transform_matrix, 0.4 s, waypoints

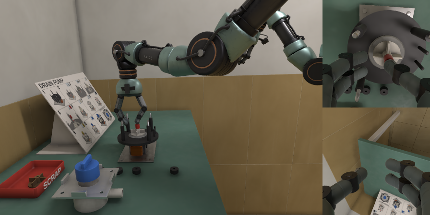R 506 -233 311, 54 0 -84, -68 58 -44, 24, tips 0 -21 145, 12 20 146, -12 20 146. L 604 311 123, 0 0 -100, -71 -71 1, 21, tips 0 19 145, 12 -19 147, -12 -19 147. Base. Camera -8 730 349, 71 -66 -24, -68 -73 -3
right matrix: -0.492 -0.682 0.541 0.506 -0.811 0.584 -0.002 -0.233 -0.315 -0.440 -0.841 0.311; gripper: 0.024; thumb: 0.000 -0.021 0.145; index: 0.012 0.020 0.146; middle: -0.012 0.020 0.146
left matrix: 0.705 -0.709 -0.005 0.604 -0.709 -0.705 -0.004 0.311 0.000 0.006 -1.000 0.123; gripper: 0.021; thumb: 0.000 0.019 0.145; index: 0.012 -0.019 0.147; middle: -0.012 -0.019 0.147
base: 0.000 0.000 0.000

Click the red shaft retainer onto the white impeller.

right matrix: -0.493 -0.682 0.541 0.506 -0.812 0.584 -0.003 -0.232 -0.314 -0.441 -0.841 0.311; thumb: 0.000 -0.022 0.145; index: 0.012 0.021 0.146
left matrix: 0.706 -0.708 -0.001 0.602 -0.708 -0.706 0.001 0.310 -0.001 0.000 -1.000 0.129; gripper: 0.026; thumb: 0.000 0.024 0.147; index: 0.012 -0.020 0.147
